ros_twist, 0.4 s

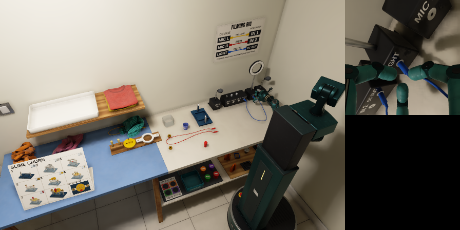R 282 697 859, 1 78 -63, -1 -63 -78, 21, tips 0 -18 136, 16 10 136, -16 9 136. Base. Camera -987 -591 2196, 26 69 -68, 93 -37 -2

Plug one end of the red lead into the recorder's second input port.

twist: {linear: {x: -0.001, y: -0.028, z: 0.053}, angular: {x: 0.00, y: 0.00, z: 0.00}}
gripper: {position: 0.020}
thumb: {thumb_x: 0.000, thumb_y: 0.000, thumb_z: 0.000}
index: {index_x: 0.000, index_y: 0.000, index_z: 0.000}
middle: {middle_x: 0.000, middle_y: 0.000, middle_z: 0.000}
cmd_vel: {linear: {x: 0.000, y: 0.000}, angular: {z: -0.002}}
